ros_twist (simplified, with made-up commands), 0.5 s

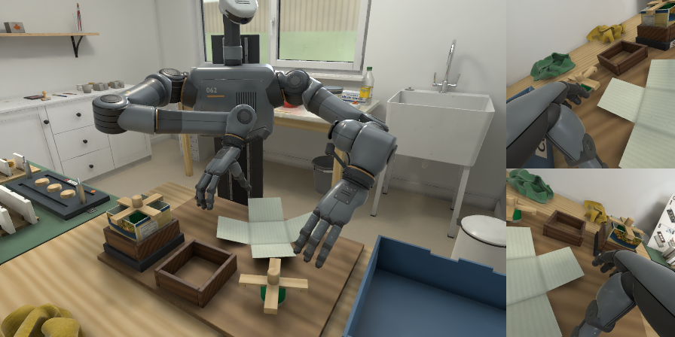R 457 14 64, 16 15 -98, 71 -70 1, 96, tips 17 -26 115, 30 117 117, 6 118 118, -19 116 116. L 632 226 66, -13 -19 -97, -82 57 0, 96, tips 17 23 117, 30 -116 117, 6 -117 119, -19 -117 115. Camera 1181 109 467, -91 -3 -40, -3 100 -1

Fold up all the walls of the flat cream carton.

right_twist: {linear: {x: -0.001, y: 0.000, z: -0.016}, angular: {x: 0.00, y: 0.00, z: 0.00}}
right_gripper: {position: 0.096}
right_thumb: {thumb_x: 0.000, thumb_y: 0.005, thumb_z: 0.001}
right_index: {index_x: 0.000, index_y: 0.001, index_z: 0.000}
right_middle: {middle_x: 0.000, middle_y: 0.001, middle_z: -0.001}
right_ring: {ring_x: -0.001, ring_y: 0.002, ring_z: -0.002}
left_twist: {linear: {x: 0.000, y: 0.000, z: -0.017}, angular: {x: 0.00, y: 0.00, z: 0.00}}
left_gripper: {position: 0.096}
left_thumb: {thumb_x: 0.000, thumb_y: 0.000, thumb_z: 0.000}
left_index: {index_x: 0.000, index_y: 0.000, index_z: 0.000}
left_middle: {middle_x: 0.000, middle_y: 0.000, middle_z: 0.000}
left_ring: {ring_x: 0.000, ring_y: 0.000, ring_z: 0.000}
